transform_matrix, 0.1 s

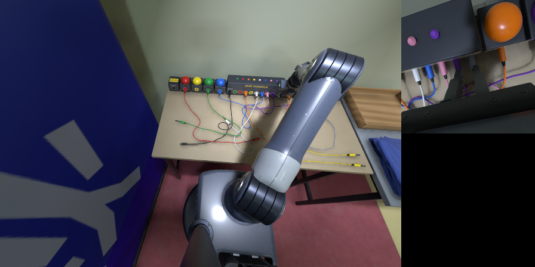R 660 -253 68, 32 2 -95, 4 -100 -1, 21. Base. Head 5 62. Camera 6 158 729, 47 4 -88, 9 -100 0
matrix: 0.946 0.039 0.321 0.660 0.035 -0.999 0.019 -0.253 0.321 -0.007 -0.947 0.068; gripper: 0.021
base: 0.000 0.000 0.000
head: 0.087 1.080

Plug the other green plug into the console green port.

matrix: 0.938 0.145 0.316 0.641 0.135 -0.989 0.054 -0.217 0.320 -0.008 -0.947 0.082
